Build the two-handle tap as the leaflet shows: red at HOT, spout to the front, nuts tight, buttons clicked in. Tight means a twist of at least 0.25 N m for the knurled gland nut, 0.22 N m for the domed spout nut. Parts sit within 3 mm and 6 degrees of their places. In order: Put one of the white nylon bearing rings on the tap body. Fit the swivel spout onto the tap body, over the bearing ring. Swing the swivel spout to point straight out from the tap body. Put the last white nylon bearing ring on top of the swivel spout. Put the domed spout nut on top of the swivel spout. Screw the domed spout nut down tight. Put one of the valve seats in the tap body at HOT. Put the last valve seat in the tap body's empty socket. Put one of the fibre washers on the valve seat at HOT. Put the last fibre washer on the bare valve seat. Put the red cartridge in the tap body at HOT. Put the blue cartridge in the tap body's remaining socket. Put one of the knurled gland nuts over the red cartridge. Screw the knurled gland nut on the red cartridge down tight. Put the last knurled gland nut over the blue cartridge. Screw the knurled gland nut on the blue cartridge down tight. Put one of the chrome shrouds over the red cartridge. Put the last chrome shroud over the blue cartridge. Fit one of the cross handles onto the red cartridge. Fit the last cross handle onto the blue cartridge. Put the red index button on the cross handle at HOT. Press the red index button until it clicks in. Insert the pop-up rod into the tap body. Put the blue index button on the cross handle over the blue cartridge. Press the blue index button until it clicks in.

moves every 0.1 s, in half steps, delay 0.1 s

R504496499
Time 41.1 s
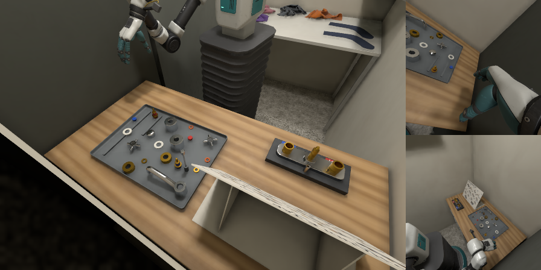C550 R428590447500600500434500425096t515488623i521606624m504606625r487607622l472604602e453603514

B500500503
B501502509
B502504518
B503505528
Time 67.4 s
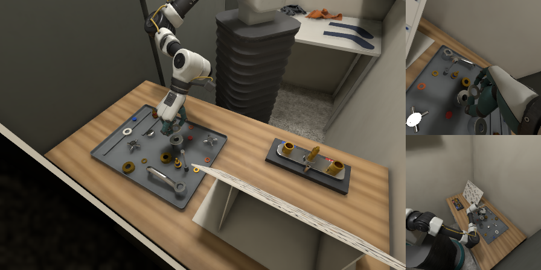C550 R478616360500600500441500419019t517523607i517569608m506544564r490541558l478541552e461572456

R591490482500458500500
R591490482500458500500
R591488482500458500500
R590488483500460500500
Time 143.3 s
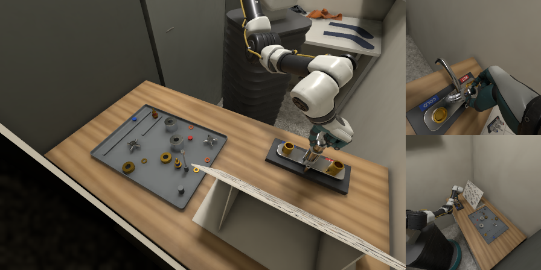C550 R587613339500600500599500489016t515525624i515569625m506545563r490543556l478542551e551573417

R501504504
hold
hold
hold
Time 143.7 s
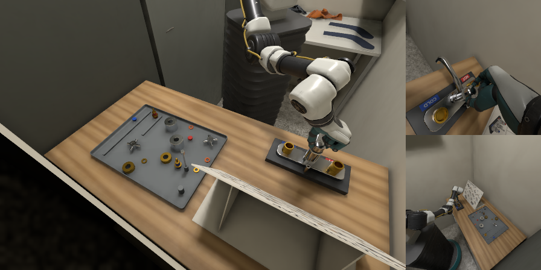C550 R587614340501600500599499489016t515525624i515569625m506545563r490543556l478542551e551573417

Rt501506499i501494499m500500501r500500501l500500501
Rt500496500i500504500m500500502r500499502l500500502
Rt498495500i502505500m500500503r500499502l500499502
Rt492497500i508503500r500499502l501499502
Rt485503500i514497500m500500502r500500502
Rt483508500i516492500m500500502l501500502
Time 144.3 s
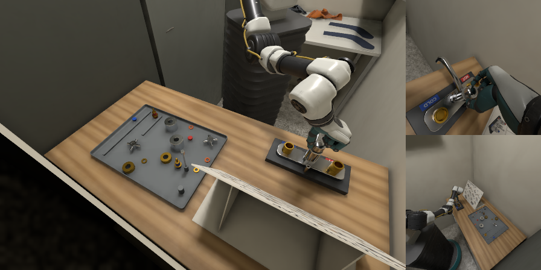C550 R587614340501600500599499489022t510521625i521573625m506545565r490542558l478541554e551573417

Rt489509500i511491500r500500501
Rt498510500i502491499m500500502r500500501
Rt507512500i495489498
Rt510513499i492487497r500500501l500500501
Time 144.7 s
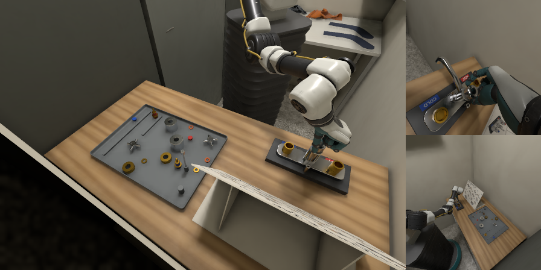C550 R587614339500600500599499489007t497531625i533562625m506545568r490542560l479541555e551573417

Rt511508500i494491498
Rt511508499i494492497
Rt512507499i493492497
Rt512508498i492492496m500500501
